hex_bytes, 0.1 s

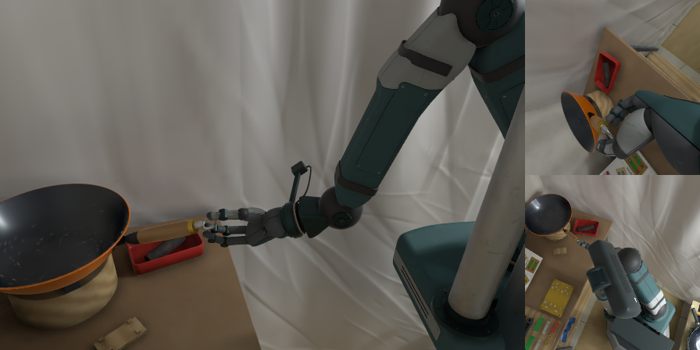R -90 467 587, -97 -20 -13, -23 92 33, 35, tips 15 21 124, 24 72 125, 7 72 125. Base. Camera 1468, 0 52 85, 100 -1 0

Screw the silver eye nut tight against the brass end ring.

8067FE7F87E86945F6A27800800800800800800800800800800800800
